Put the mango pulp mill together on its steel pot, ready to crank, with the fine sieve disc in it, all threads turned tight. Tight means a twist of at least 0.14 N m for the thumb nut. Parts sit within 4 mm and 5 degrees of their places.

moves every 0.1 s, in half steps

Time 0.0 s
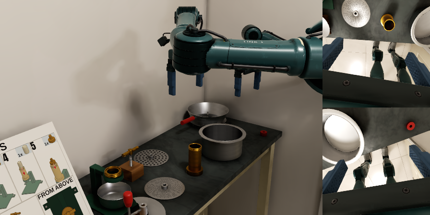C521 R579615590499600500573500569110e649589587 L518591528499600500573501568110e516545453

hold
B501501501
B503505503
B506510506
B509516509
B511520512
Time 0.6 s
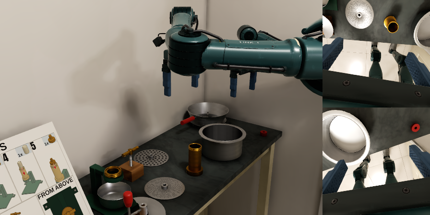C521 R573615588499600500572500570110e643589586 L513591525499600500572501569110e512545450

B513524514
B516528516
B518532518
B519534520
B520536521
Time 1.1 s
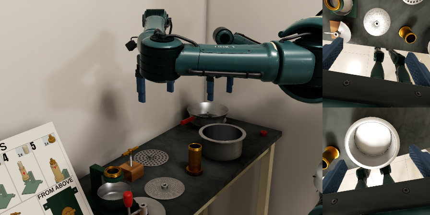C521 R549615579499600500567500574110e619589581 L493591512499600500568501574110e497545437

B521537522
B521538522
B521538522
B521537522
B520535521
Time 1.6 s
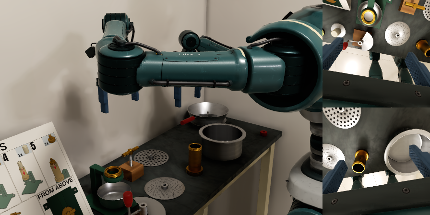C521 R522615566499600500561500579110e588589573 L471591496499600500562500578110e479545419

B518533519
B516530517
B515526516
B513522514
B510518510
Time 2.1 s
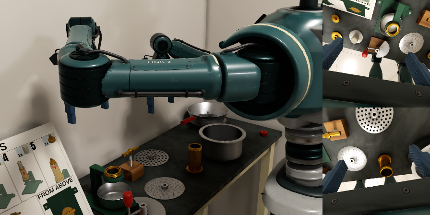C521 R497615552500600500556500583110e566589565 L451591478499600500556500583110e466545405

B507513507
B504508505
hold
hold
R501500502500500500460
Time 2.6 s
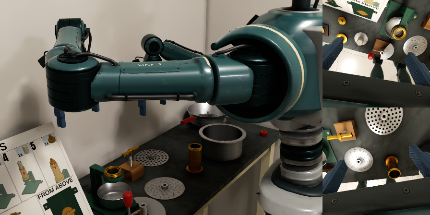C521 R491615548499600500554500584110e560589562 L446591474499600500555500584110e463545401

R506502508500500500460
R511504519500500500460e517492520
R527512543500500500460e540478545
R544516570500500500460e563464565
R559522590500500500460e582452574
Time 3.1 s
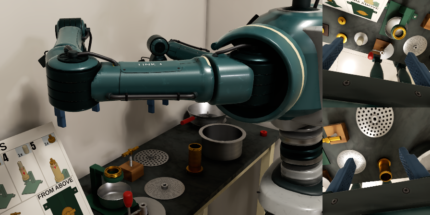C521 R497617557500600500554500584073e568585571 L447591474499600500555500584110e463545401

R567524600500500500463e587462560
R569526603e585480541
R569528603e580490528
R568528606e575488521
R567526604
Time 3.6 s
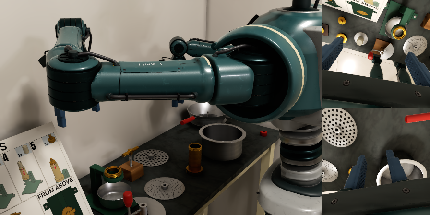C521 R515625585500600500554500584036e590579582 L447591474499600500555500584110e463545401

R569526603500500500500
R569528603
R570528605
R570526605
R569526603
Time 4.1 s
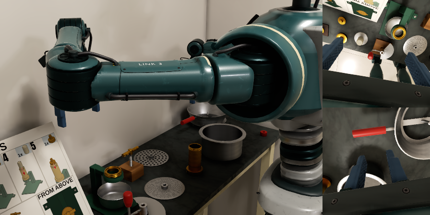C521 R534632613500600500554500584036e604576584 L447591474499600500555500584110e463545401

R567528600
R564526597
R558522589
R544516567
R525512541
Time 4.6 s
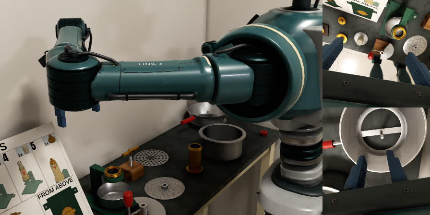C521 R550638637500600499554501584036e603575584 L447591474499600500555501584110e463545401

R510506520
hold
hold
hold
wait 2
R499500498
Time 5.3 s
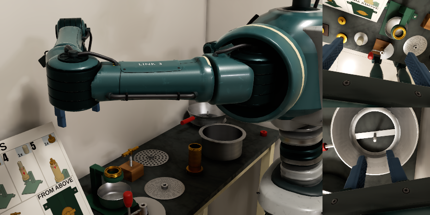C521 R551639639500600500554500584036e602575584 L447591474499600500555500584110e463545401

hold
hold
hold
R497506502
R495518504
R491540504497500500500
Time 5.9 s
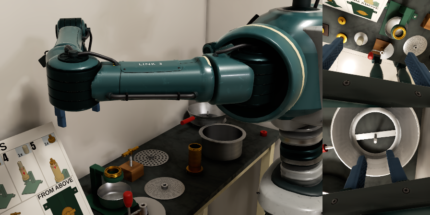C521 R551641639500600500554500584036e601575584 L447591474499600500555500584110e463545401

R489558506
R492568506
R494568505
R497560502
R498550501500500500486
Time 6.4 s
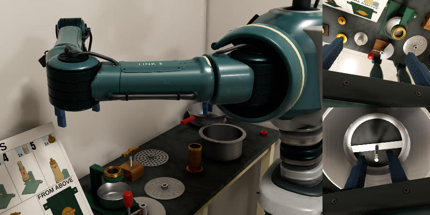C521 R548657641500600499554501584036e587580581 L447591474499600500555501584110e463545401

R500534500
R499518498
hold
hold
R500500500502500499479
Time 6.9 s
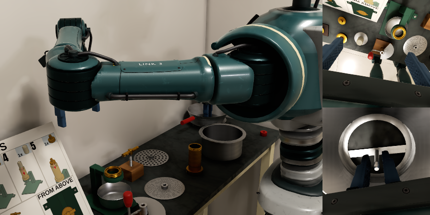C521 R549662641500600499554501584022e581580579 L447591474499600500555501584110e463545401

hold
R501500502500500500500
hold
R500500500
hold
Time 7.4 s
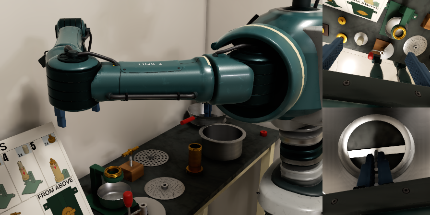C521 R549662641500600499554500584008e581581579 L447591474499600500555500584110e463545401

hold
hold
R500494500
R499488498
R498470491500498500500
R500454480
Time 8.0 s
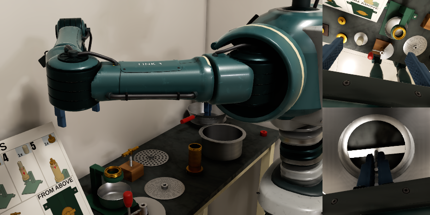C521 R548660640500600499554500584008e587581580 L447591474499600500555501584110e463545401

R504442465500494503500
R503438450500492503500
R502436436500492500500e584476510
R503434420498490501500e582466509
R507434408498486501500
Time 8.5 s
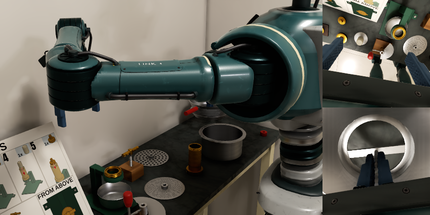C521 R549644625500600500548500588008e611577583 L447591474499600500555500584110e463545401

R506440401498486501500
R505450399497486500500
R504462395497486500500
R505472389500484500500
R505478389500484500500
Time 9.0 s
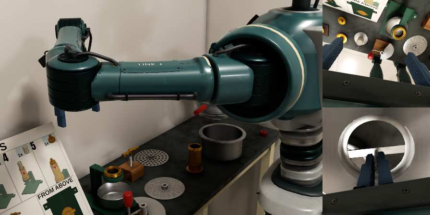C521 R551633597500600500535500594008e625569583 L447591474499600500555501584110e463545401

R505480392498486501500
R504480398497486500500
R504484415497488500500
R503488443498492501500
R501492467
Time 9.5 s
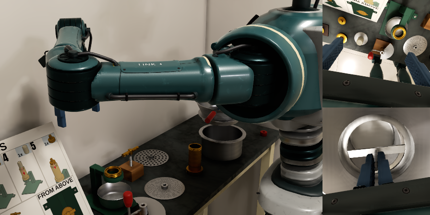C521 R553629575500600500525500597008e628568582 L447591474499600500555501584110e463545401

R499496486500498500500
hold
hold
hold
R502504499
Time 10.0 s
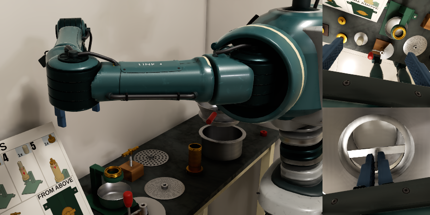C521 R553629572500600500524500597008e627568582 L447591474499600500555501584110e463545401

R503514498
R505528496
R506540495
R508544497
R505540496
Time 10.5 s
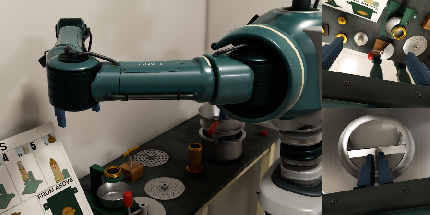C521 R554637571500600500524500597008e628570581 L447591474499600500555501584110e463545401

R500532497
R502526499
R500522500
R500520500
R500516500
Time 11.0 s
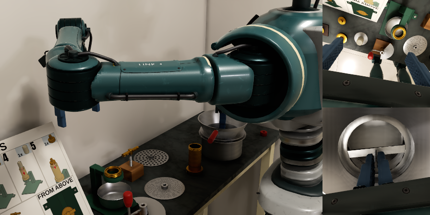C521 R555645571500600500524500597008e627573580 L447591474499600500555501584110e463545401

R500510500
hold
hold
R500504500500500500512
hold
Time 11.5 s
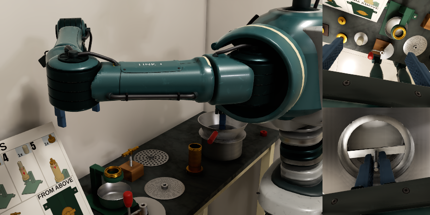C521 R554646571500600499524501597016e627574580 L447591474499600500555500584110e463545401

hold
hold
R500498500500500500526
R500492500
R500480500
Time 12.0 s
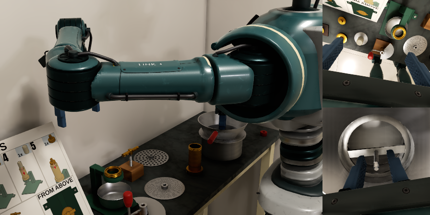C521 R555645571500600499524501597042e627574580 L447591474499600500555501584110e463545401

R498456497
R492434493
R479430478
R462438459500498500500
R444460437
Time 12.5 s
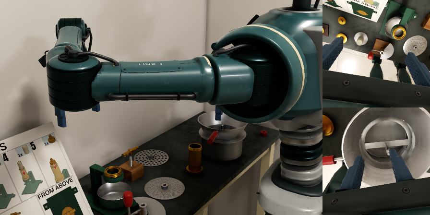C521 R549629565500600500523500597046e624573582 L447591474499600500555501584110e463545401

R430482422500498500500
R423500415500496500500e392562488
R421510414
R421522414500498500500
R424532414500496500500
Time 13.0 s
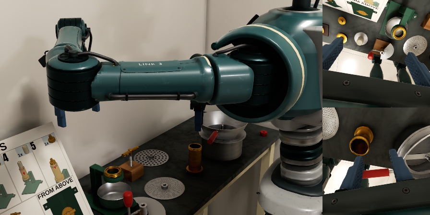C521 R530631544500600500521500598046e597589577 L447591474499600500555501584110e463545401

R427538417
R427542417500498500500
R428548419500498500500
R431554424498496501500
R437558432
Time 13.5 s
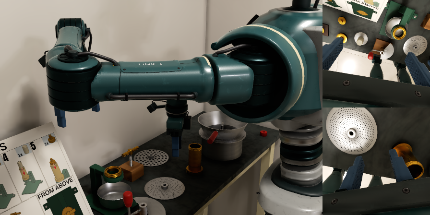C521 R509644521501600500518500598046e573599563 L447591474499600500555501584110e463545401

R446556440
R461542457501498502500
R475526473
R489512488
R498504497498500501500
